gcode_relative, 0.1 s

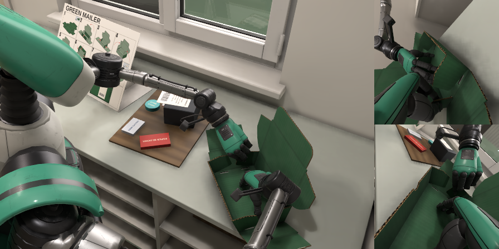R 557 -116 795, 2 3 -100, 21 98 4, 96, tips 14 -12 122, 21 104 125, 4 107 125, -13 106 122, -28 104 102. L 606 11 824, 58 -14 -81, 22 97 -1, 0, tips 13 -40 124, 17 -50 125, 6 -45 62, -10 -43 56, -22 -41 51. Base. Camera 136 -596 1618, 31 68 -66, 91 -41 1

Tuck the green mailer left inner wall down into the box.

G4 P0
